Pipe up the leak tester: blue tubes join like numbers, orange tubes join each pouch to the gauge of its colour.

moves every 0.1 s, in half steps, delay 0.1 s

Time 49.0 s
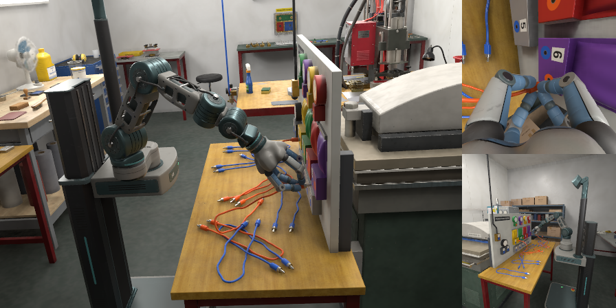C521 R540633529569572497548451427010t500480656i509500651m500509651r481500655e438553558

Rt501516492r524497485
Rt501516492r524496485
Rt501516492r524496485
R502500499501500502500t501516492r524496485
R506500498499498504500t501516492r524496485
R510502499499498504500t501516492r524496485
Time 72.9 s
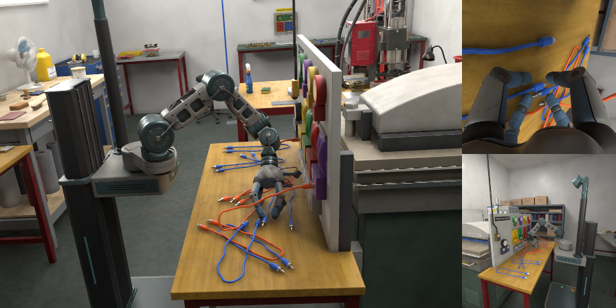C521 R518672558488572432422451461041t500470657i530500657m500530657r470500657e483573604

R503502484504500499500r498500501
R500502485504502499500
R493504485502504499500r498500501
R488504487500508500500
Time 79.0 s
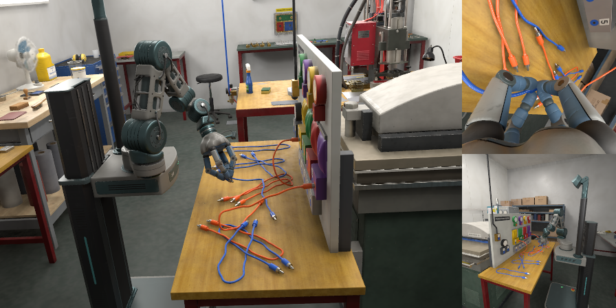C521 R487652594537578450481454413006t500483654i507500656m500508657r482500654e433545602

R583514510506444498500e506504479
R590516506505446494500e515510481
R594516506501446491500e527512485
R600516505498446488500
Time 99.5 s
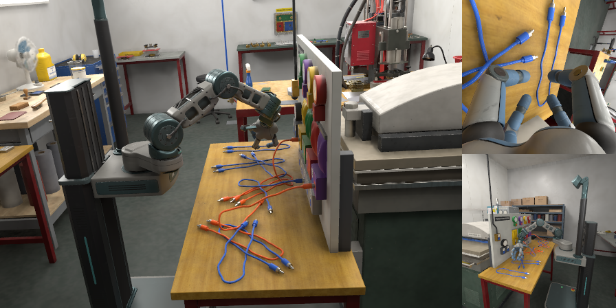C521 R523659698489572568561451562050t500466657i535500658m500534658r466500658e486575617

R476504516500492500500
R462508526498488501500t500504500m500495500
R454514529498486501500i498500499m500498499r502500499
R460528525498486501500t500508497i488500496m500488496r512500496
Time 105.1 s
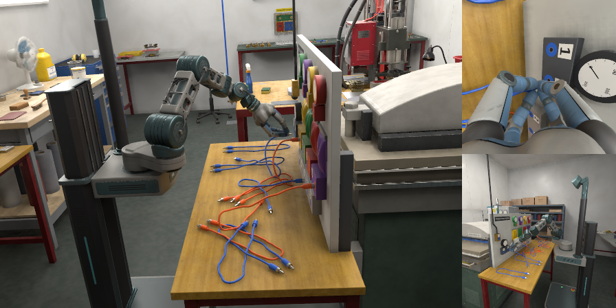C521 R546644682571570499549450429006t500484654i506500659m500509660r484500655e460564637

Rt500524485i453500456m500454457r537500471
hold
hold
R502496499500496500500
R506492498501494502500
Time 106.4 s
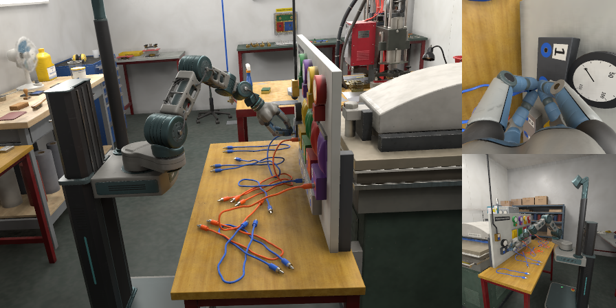C521 R550643681571571502552450431007t500484654i506500660m500509660r483500655e463564636

R519498500t500533474i444500433m500444434r548500452
R521498500
R519500500
hold
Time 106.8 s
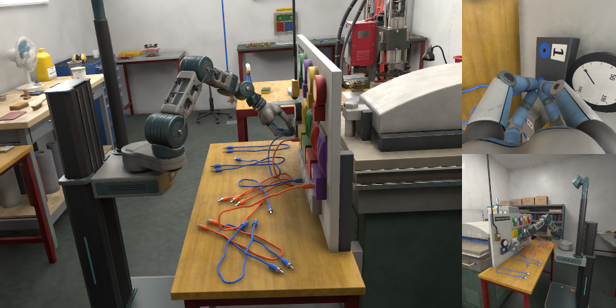C521 R551644681570571501552450431006t500484654i506500659m500509660r483500655e464564636

hold
R510492499
R506488500
R508488500
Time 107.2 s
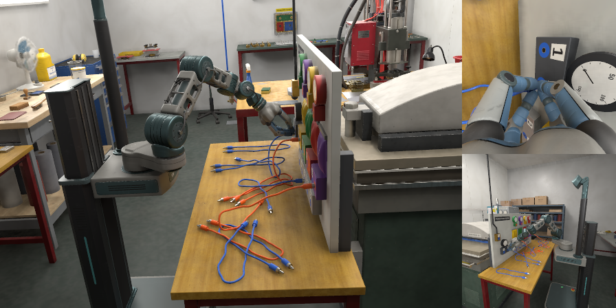C521 R551643681570572501552450431006t500484654i506500659m500509660r483500655e464564636

R510490499
R512492498
R515494500
R516494499
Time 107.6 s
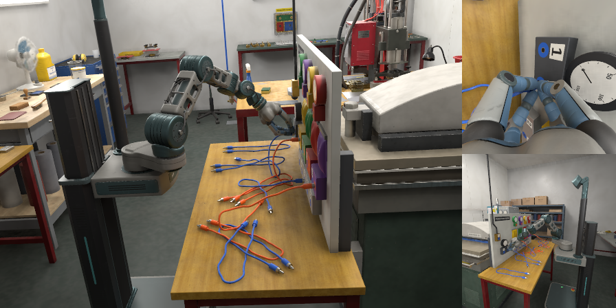C521 R552643681570572502553450431006t500484654i506500659m500509660r483500655e464564636

R518494498
R520494498
R520494498
R522494497
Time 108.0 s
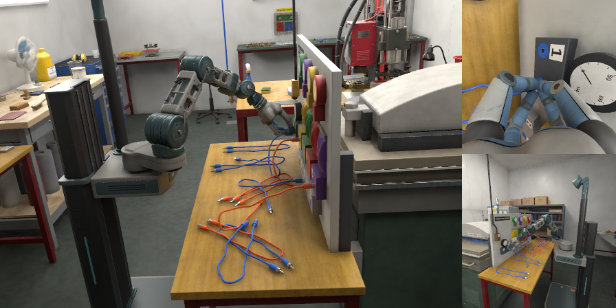C521 R552643681569572502553451431006t500484654i506500659m500509660r483500655e465564636

R522494497
R522496497
hold
hold
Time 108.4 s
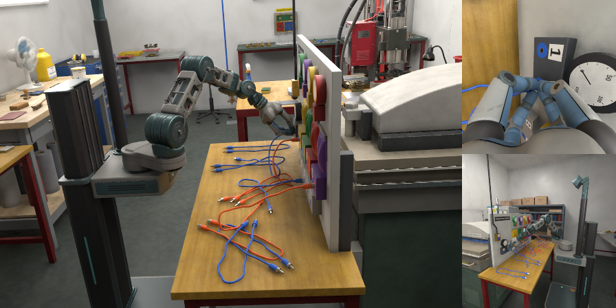C521 R552643681569572502553451431006t500484654i506500659m500509659r483500655e465564636

hold
R508496500
R499496498i445500434m500445436r548500453
R497496499500502494500t500525483i456500455m500456456r539500468
R497498499500504494500t500506496i488500485m500487485r515500491
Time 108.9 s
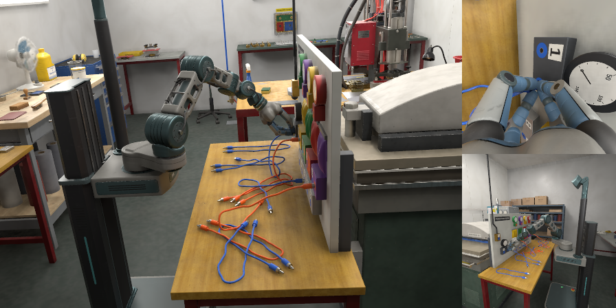C521 R552643681570571502552450431006t500484654i506500659m500509660r483500655e464564636

R497500499500504494500t500492502i516500497m500513497r494500501
R496504499500504492500t500490503i520500499m500516499r490500502
R492508502499504490500t500489504r488500503
R493510504499504490500t500491503r489500503
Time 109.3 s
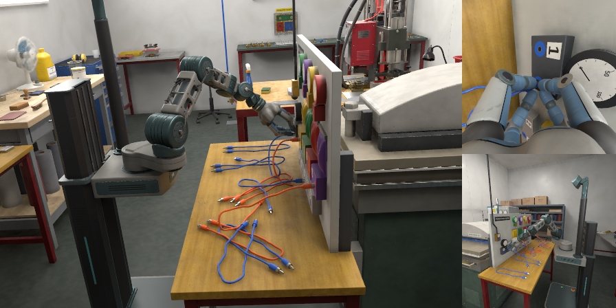C521 R552643681574568500548448429019t500479655i515500656m500516656r481500655e463565637

R494506502501504491500t500497501m500507501r494500502
R497506499500504494500t500501500m500506501r500500501
R497504497499504496500t500503499m500503500r502500499
R498504501499502496500r503500499
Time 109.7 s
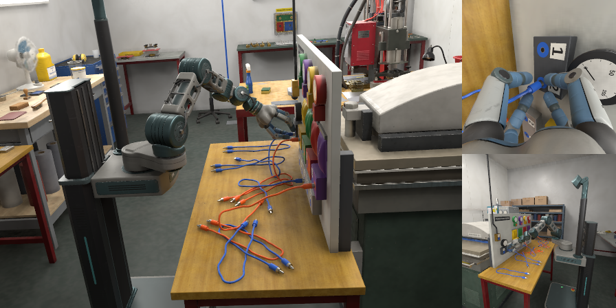C521 R551644681578563498542445428035t500471658i526500657m500526657r471500658e462567640

Rm500500501
Rm500499500
hold
Rt500504500i495500500m500494500r505500500
Rm500495500
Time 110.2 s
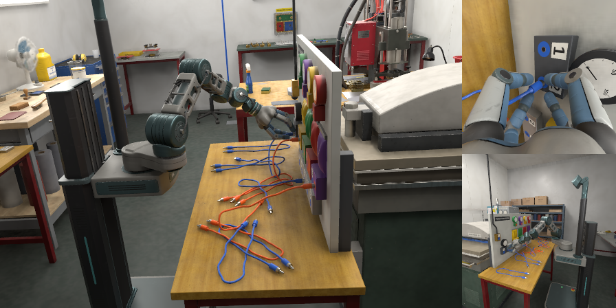C521 R551645681579562497541444428034t500474657i526500657m500527658r474500657e462567641

Rt500504500m500495500
Rt500505500i495500500m500495500r499500500
Ri495500500m500495500r499500500
Rt500499500m500495500
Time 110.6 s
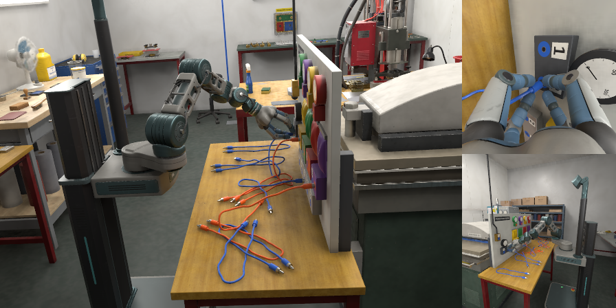C521 R551645681579562497541444428024t500478657i521500657m500521658r477500658e462567641

Ri495500500m500495500
Ri495500500m500495500
Ri495500500m500495500
Ri495500500m500495500
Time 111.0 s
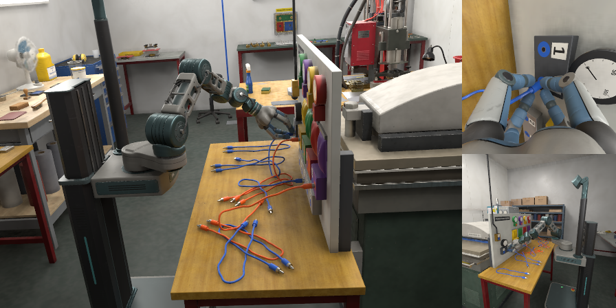C521 R551645681579562497541444428019t500477658i515500657m500515658r476500658e462567641

Ri495500500m500494500
Ri495500500m500494500
Ri494500500m500494500
Rt500508497i488500493m500487493r512500495
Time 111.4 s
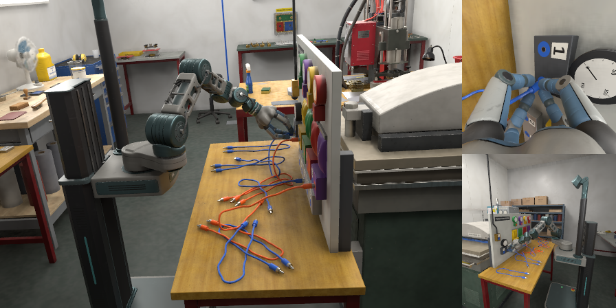C521 R551645681579562497541444428015t500477658i511500658m500511659r476500658e462567641

Rt500506498i491500495m500490494r509500497
Rt500506498i490500494m500489494r509500497
Rt500506498i489500494m500488493r509500496
Ri488500494m500487493r511500496
Rt500507497i487500493m500486492r512500495
Rt500508496i486500492m500485491r513500494
Rt500509496i485500491m500484490r514500493
Ri484500491m500483490r515500493
Rt500510495i483500489m500482489r516500492
R500498500i482500489m500481489r517500492
R503496501t500511495i481500488m500479488r518500491
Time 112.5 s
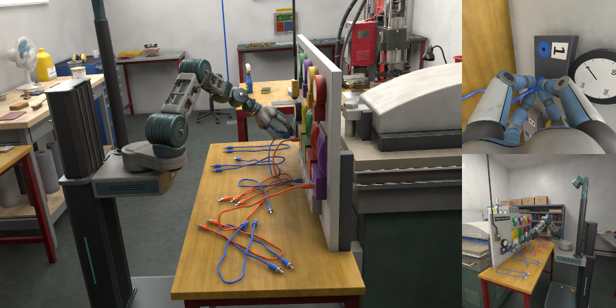C521 R551645681579562497541444428011t500480657i509500658m500510658r479500657e462567641

R505494503t500512494i480500487m500478486r519500490
R509496501i479500487m500477486r520500490
R515498500502500499500t500513494i478500486m500476485r521500489e505508496
R519500500t500514493i477500485m500475484r522500488
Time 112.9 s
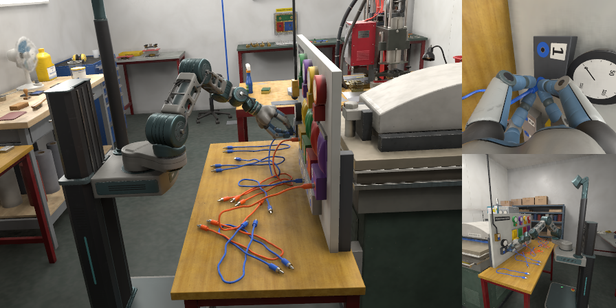C521 R551644681578562496541444428010t500480656i509500657m500509658r479500657e462568641

R523500499i476500484m500475483r524500487
R527502498t500515492i475500483m500474482r524500486
R529502497t500516492i474500482m500473481r526500486
R525504499i473500481m500472480r527500484
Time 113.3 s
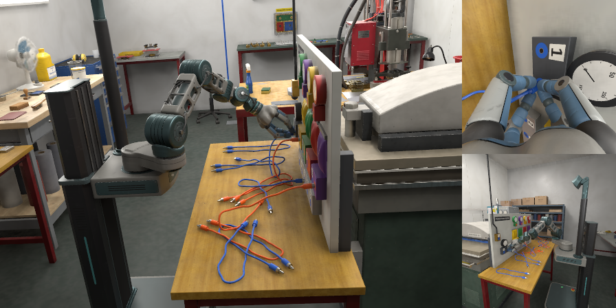C521 R553644681578562497541444428009t500481656i509500657m500509658r479500657e463568641

R529504499t500516492i472500480m500471480r528500484
R533504498t500517491i471500479m500470479r529500483
R535506500i470500478m500470477r530500482
Rt500518490i469500477m500469477r531500481
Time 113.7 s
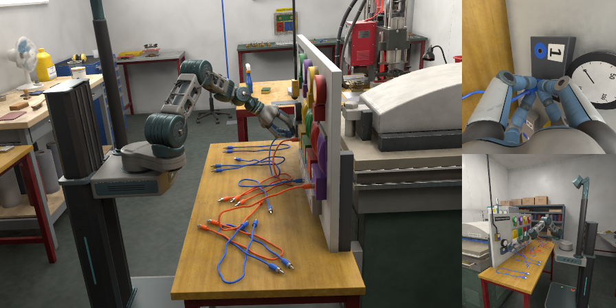C521 R553644681578563497542444428008t500481655i509500657m500508657r479500656e464569641

Rt500519490m500468476
Ri468500476m500467475r532500480
Rt500520489i467500475m500466474r533500479
R527504498t500521488i466500473m500465472r534500477
R510502499
R500502500t500522487i464500471m500464470r536500476
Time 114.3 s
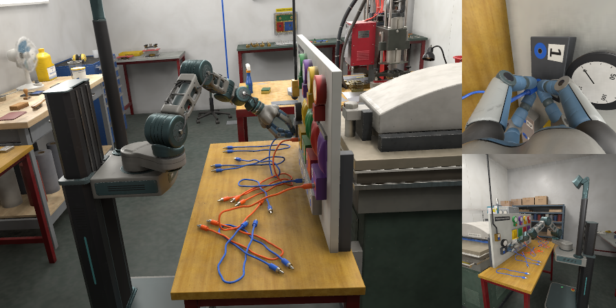C521 R553644682578563497542444428007t500482655i508500657m500508657r479500656e464569641

R492500500t500523487i463500470m500463469r537500475
R492500500t500523486i463500469m500462468r538500474
R492500500t500524486i462500468m500461467r538500473
R492500502t500525485i461500467m500460466r539500472
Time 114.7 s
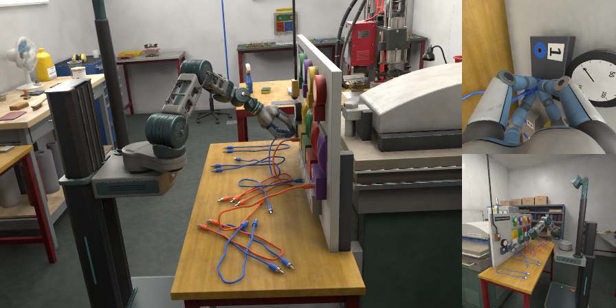C521 R553644681579561497540444427007t500482655i508500657m500508657r480500656e463568641

Ri460500466m500460465r540500471
Rt500526484i460500465m500459464r541500470
R498498501500500500500t500526483i459500463m500458462r542500468 B500500500
hold
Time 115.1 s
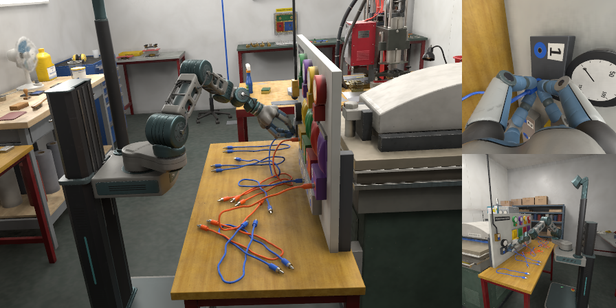C521 R553644681579561497540444427007t500482655i508500657m500508657r480500656e463568641

Rt500527482i458500461m500457460r543500466
Rt500528482i457500460m500456459
R500500500t500529481i456500459m500456458r544500464
Rt500529480i456500457m500455456r545500463
Ri455500456m500454455r546500462
Rt500530479i456500455m500455454r546500461
Rt500522486i466500471m500465470r536500475
Rt500507497i490500494m500490494r512500495
Rt500499500i504500500m500504500r499500500
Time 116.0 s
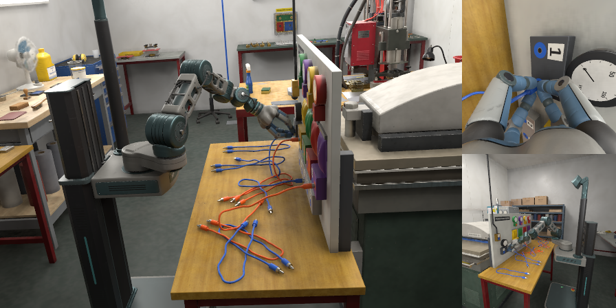C521 R553644681579561497540444427007t500482655i508500656m500508657r480500656e463568641

Rt500497500i506500500m500506500r497500500
Rt500497499i506500499m500506499r497500499
Ri504500500m500505500
R496498499t500493501i513500501m500513501r494500500
